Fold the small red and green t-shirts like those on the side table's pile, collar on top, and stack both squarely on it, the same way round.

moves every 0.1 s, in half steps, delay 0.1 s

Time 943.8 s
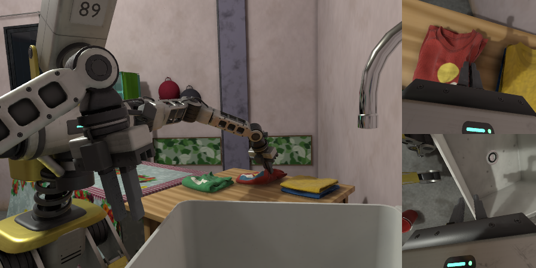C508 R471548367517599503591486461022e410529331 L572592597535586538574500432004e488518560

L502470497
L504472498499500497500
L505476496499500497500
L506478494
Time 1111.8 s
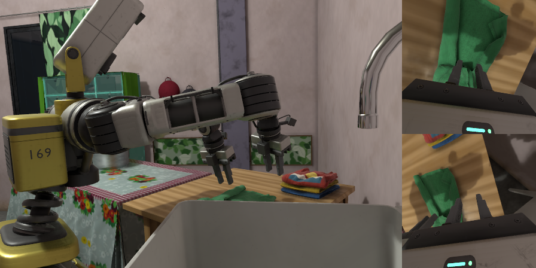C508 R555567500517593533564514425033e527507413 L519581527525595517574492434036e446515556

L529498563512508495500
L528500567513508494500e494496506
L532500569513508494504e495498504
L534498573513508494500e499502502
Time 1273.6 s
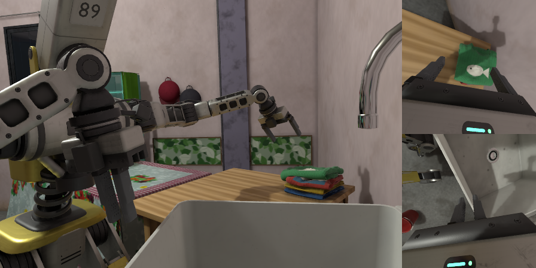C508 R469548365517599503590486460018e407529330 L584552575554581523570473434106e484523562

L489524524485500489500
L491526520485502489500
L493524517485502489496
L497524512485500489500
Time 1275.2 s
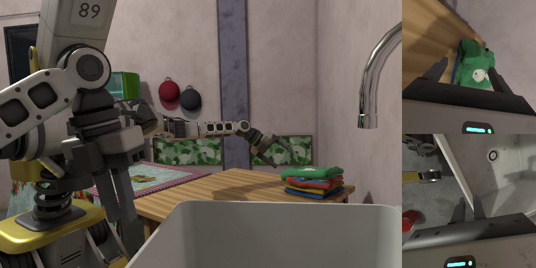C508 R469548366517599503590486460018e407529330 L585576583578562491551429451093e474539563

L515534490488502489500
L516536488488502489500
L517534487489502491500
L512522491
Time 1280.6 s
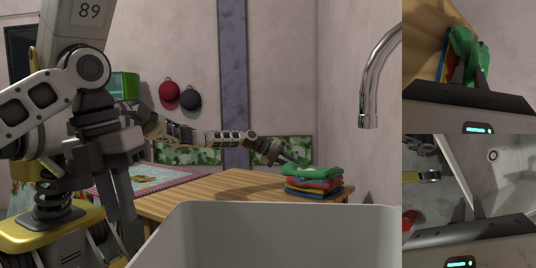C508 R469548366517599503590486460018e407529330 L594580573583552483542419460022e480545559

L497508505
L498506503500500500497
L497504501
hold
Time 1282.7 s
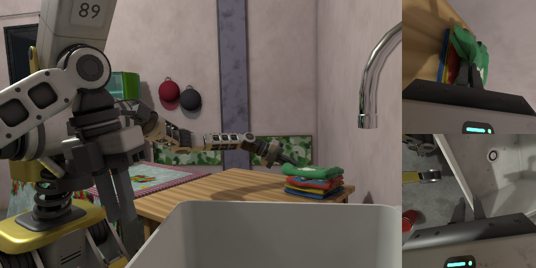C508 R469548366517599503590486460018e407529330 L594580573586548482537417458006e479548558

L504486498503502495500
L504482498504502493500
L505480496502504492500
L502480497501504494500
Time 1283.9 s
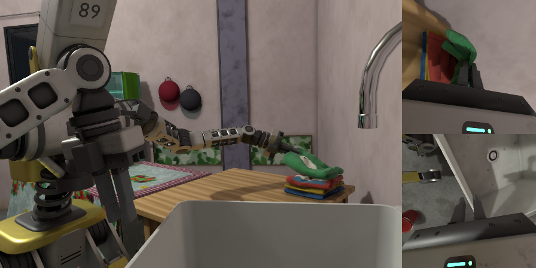C508 R469548366517599503590486460018e407529330 L596567571590538479525415454006e478548558

L500500500
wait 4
L505498496
L509496492
L510496490
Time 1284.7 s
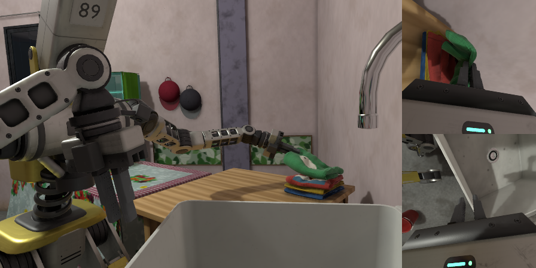C508 R469548366517599503590486460018e407529330 L596567571590538479524415453006e479547558

L509496492
L508496493
L507498495
L505500496
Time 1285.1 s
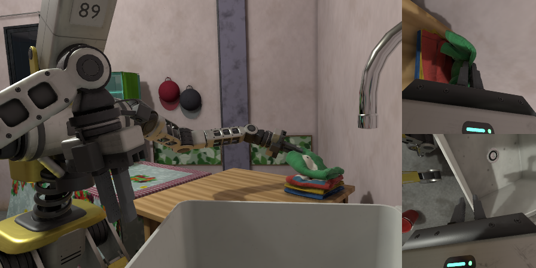C508 R469548366517599503590486460018e407529330 L598566569590538479524415453006e480546558

L502500497
L501500498
L500504500502500501500
L499508502
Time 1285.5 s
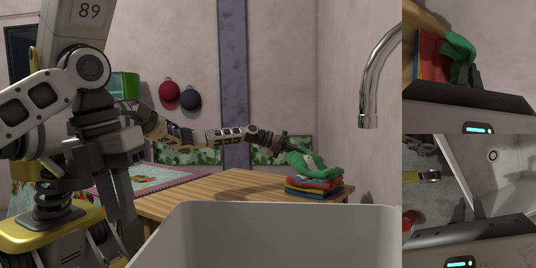C508 R469548366517599503590486460018e407529330 L599567568590538479524415453006e481546558

L496510502502498501500
L495514504502498501500
L495518504503500502500
L494520506
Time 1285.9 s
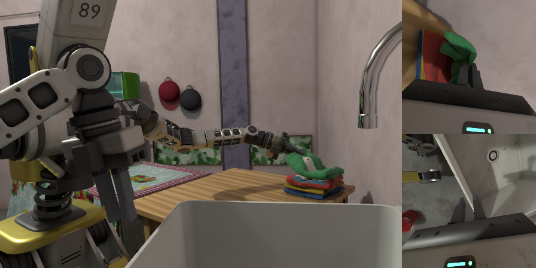C508 R469548366517599503590486460018e407529330 L599569569590539480526416452006e480547558

L493522505501500503500
L491524508
L491524508502500501500
L494514506
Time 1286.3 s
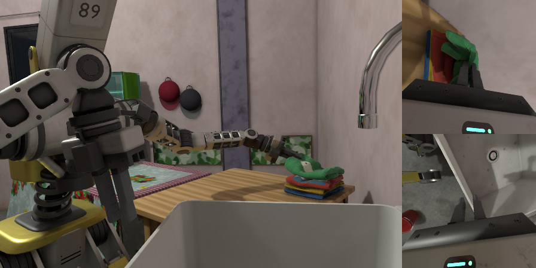C508 R469548366517599503590486460018e407529330 L597573570589541481527417451006e480548557

hold
L500500500
hold
hold
L502500504
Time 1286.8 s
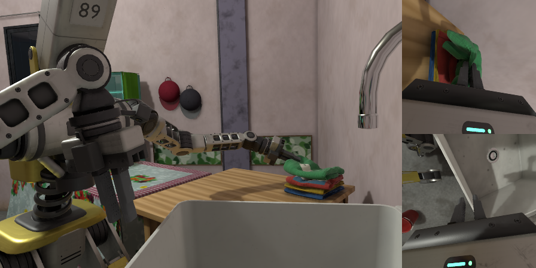C508 R469548366517599503590486460018e407529330 L596575571589541481528417451006e479549557

L507500508
L506502510
L504502509
L503504506
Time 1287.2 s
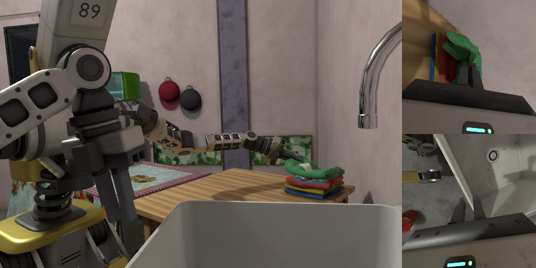C508 R469548366517599503590486460018e407529330 L597576573589541481528417451006e481549556

L502504504e507508492
L498508503e503516490
L496510502e503522488
L496510502e504528481
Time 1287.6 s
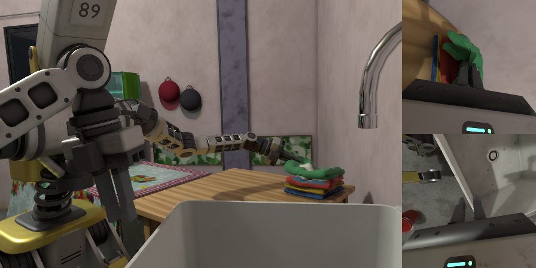C508 R469548366517599503590486460018e407529330 L597577574589541481528417451006e482551555

L496512502e507534476
L496512500e506534473
L494514499502498501500e506534473
L495512497e502524480
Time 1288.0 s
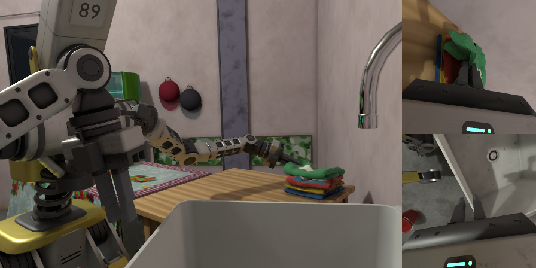C508 R469548366517599503590486460018e407529330 L596580574589541481528417451006e484557550

L495512497500500500500e498514492
L493510496e496510495
L491512495e494512494
L492510493e492512493
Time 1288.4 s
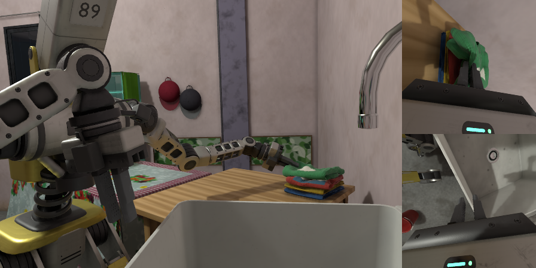C508 R469548366517599503590486460018e407529330 L595582573589541482528418451006e483561548

L492510493e493512496
L495506497e495508497
hold
hold
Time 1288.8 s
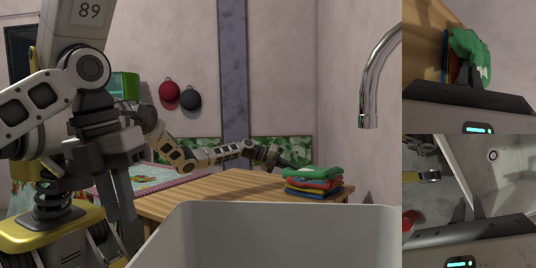C508 R469548366517599503590486460018e407529330 L594584572589541482528418451006e482564546

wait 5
L503498499497498505510
L506496497492496509523e504482514
L506494497491496511500
L502494497491494511515e500478516
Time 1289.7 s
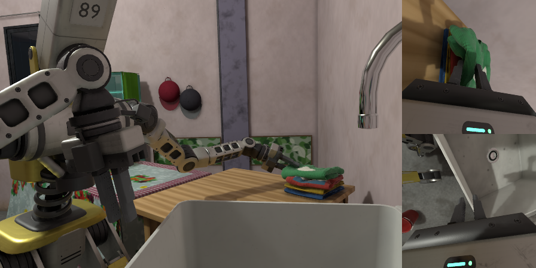C508 R469548366517599503590486460018e407529330 L594583572588544482532417453029e482562548

L499492497491494511500
L499494497491496511500e496478514
L496494500494498506500e493482517
L489494503
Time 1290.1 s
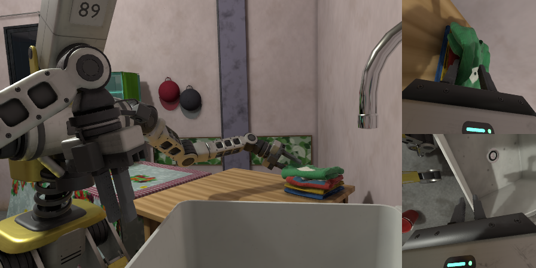C508 R469548366517599503590486460018e407529330 L595582571585550482540418460044e483557551

L480494507e478492515
L476496509e473494515
L472496512
L471496514500500500503
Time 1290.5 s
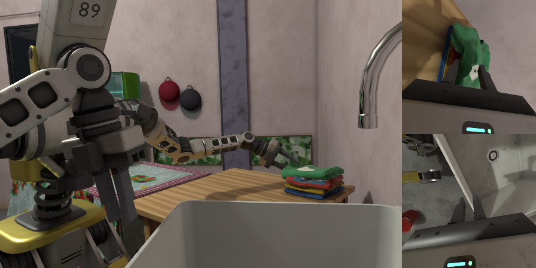C508 R469548366517599503590486460018e407529330 L591581573584551482541418461044e478555554

L473494515
L476492514502500501505
L479488513506500506500
L483484513510498510506
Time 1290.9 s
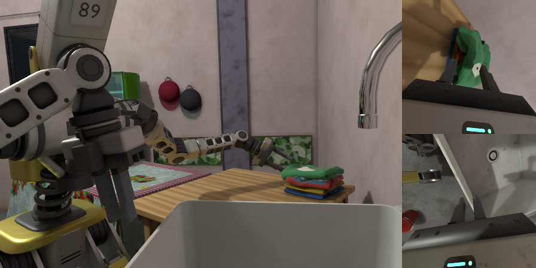C508 R469548366517599503590486460018e407529330 L585579576584551482541418461052e473556556

L485478514514498512500
L483474513515498513506
L483468513515498513500
L485466514515498513507
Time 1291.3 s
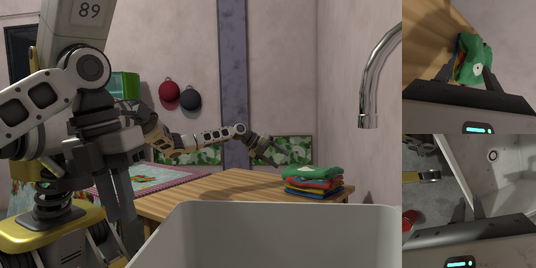C508 R469548366517599503590486460018e407529330 L581575579580559489549426454064e470551559

L489466512514498512500
L490466510514498512506
L492466507515498513500
L494468503515498513505
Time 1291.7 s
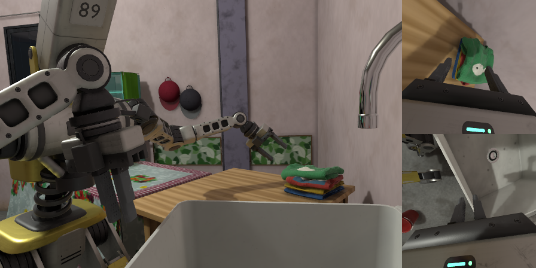C508 R469548366517599503590486460018e407529330 L578567581574567497556436447077e470544562

L498472499515498513500e515480502
L500474496515498513506
L505474491516500512500
L507474488516500512505
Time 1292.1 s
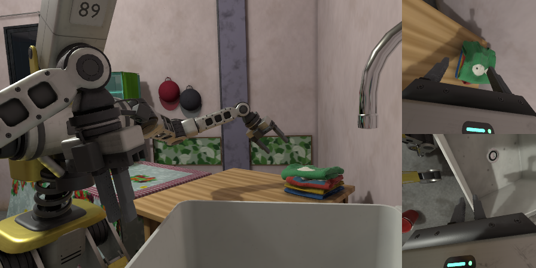C508 R469548366517599503590486460018e407529330 L578561581567574506563449441088e473539563

L512474484515498513500
L514474480515498513506
L515476478516498512500
L517476475516498512505
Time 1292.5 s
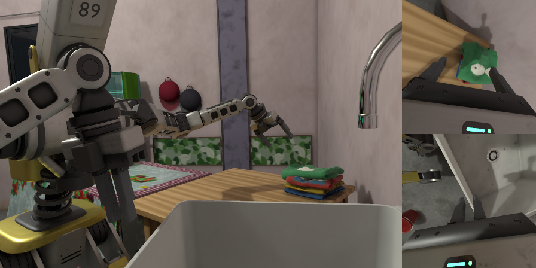C508 R469548366517599503590486460018e407529330 L580555578559579516567463436099e478532563

L521476471515500513500
L523476467515500513506
L526476467516498512500
L526478467516498512500
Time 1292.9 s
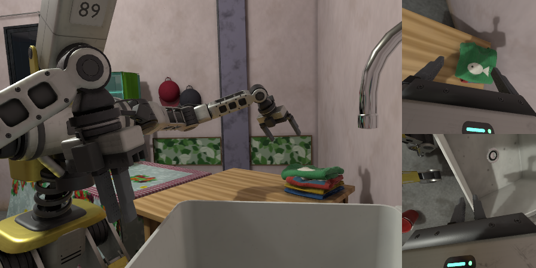C508 R469548366517599503590486460018e407529330 L584550572551582526571477433110e487526560

L517488478
L505496491503500502500
hold
hold
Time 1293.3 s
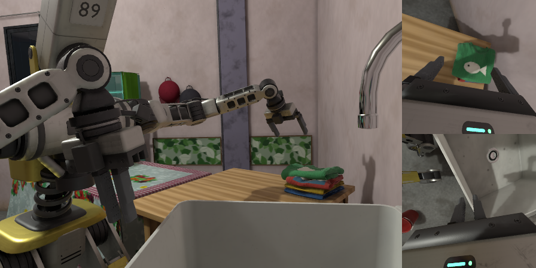C508 R469548365517599503590486460018e407529330 L588547567547582533572486432110e493521557

L507514508499500502486
L512530516499500502472
L515536518499500502500
L514534515499502502486
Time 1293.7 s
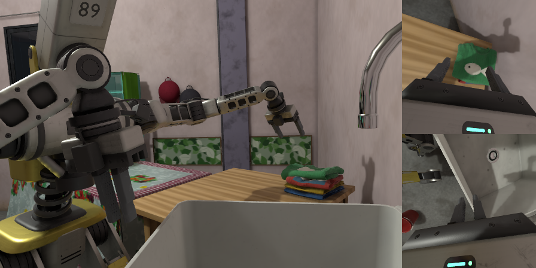C508 R469548366517599503590486460018e407529330 L589550569546582533572487432082e493521557

L513532514501502503500
L512532516501500503485
L513532514
L512530511499500502486
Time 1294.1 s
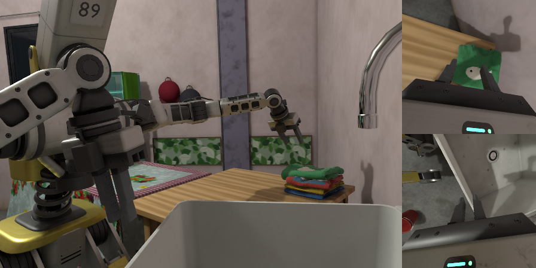C508 R469548366517599503590486460018e407529330 L592557572545583533572488432053e496520555

L510530510
L508530509499500502486
L507530508501500503500
L505528507501500503486
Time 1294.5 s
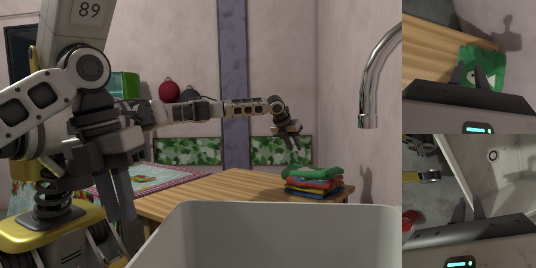C508 R469548366517599503590486460018e407529330 L594564575543584532572488432025e498519553

L504528505
L503526502499500502500
L501528503
L502528501
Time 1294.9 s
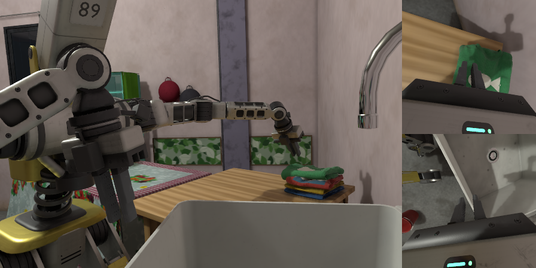C508 R469548366517599503590486460018e407529330 L595570576542585532573490432011e500519552

L502528501
L500528500
L500526500
L500526500
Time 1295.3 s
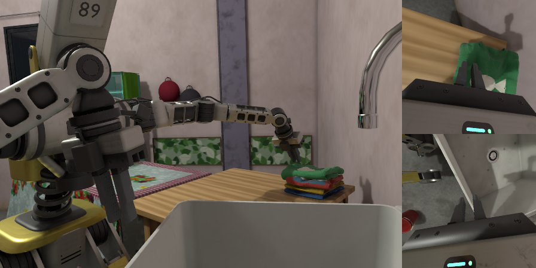C508 R469548366517599503590486460018e407529330 L595577576542585532573490432011e501519551

L500524500
L502522501
L502518501
L503516499
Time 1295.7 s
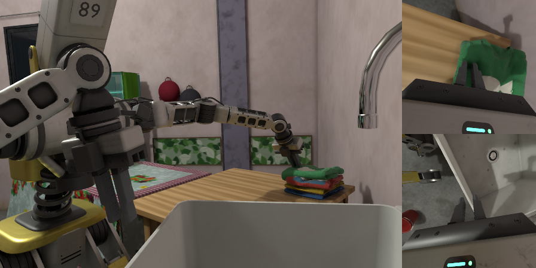C508 R469548366517599503590486460018e407529330 L595582576542585532573490432011e503520550

L503512502
L505510503
L508508507
L509508508
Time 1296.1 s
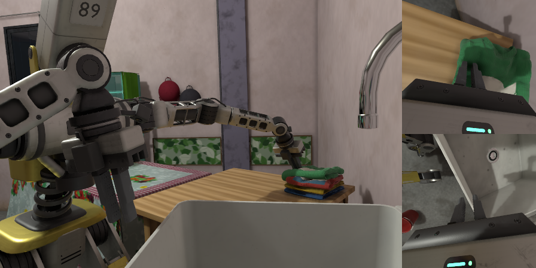C508 R469548366517599503590486460018e407529330 L596585576542585532573490432011e504520548

L508506507
L507504504
hold
hold
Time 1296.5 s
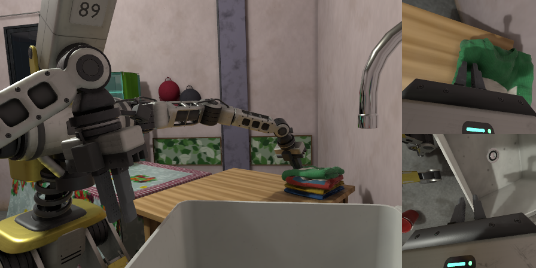C508 R469548366517599503590486460018e407529330 L598586578542585532573490432011e507520546

hold
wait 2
L500496500
L500490500
L498482499
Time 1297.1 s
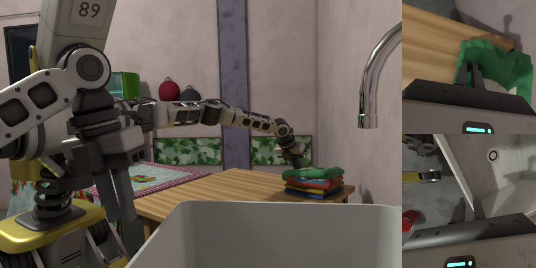C508 R469548366517599503590486460018e407529330 L598586578542585532573490432011e507520546

L497476501
L496468502
L497464498
L497462498
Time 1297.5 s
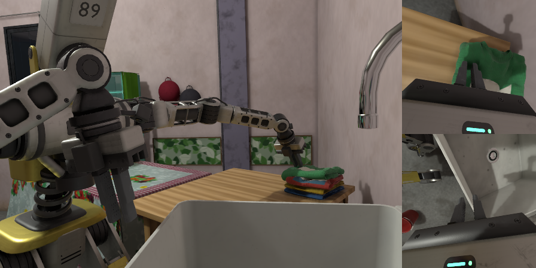C508 R469548366517599503590486460018e407529330 L598581578542585532573490432011e505519548

L496462500
L496462500
L494464499500500500514
L494466499
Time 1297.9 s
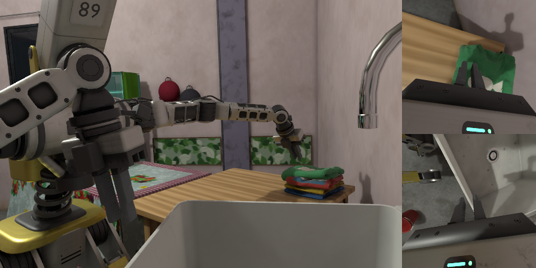C508 R469548366517599503590486460018e407529330 L597572577542585532573490432011e503518550

L493468496501500498517
L491470492
L489468491499500497514
L487468490499500497500
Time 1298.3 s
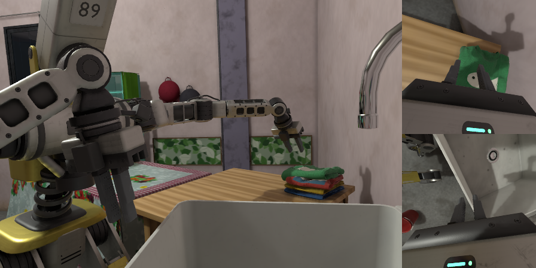C508 R469548366517599503590486460018e407529330 L595565577543585532573490432040e500518552

L484468488501500498514
L481468485501500498500
L479468484499500497514
L477468484
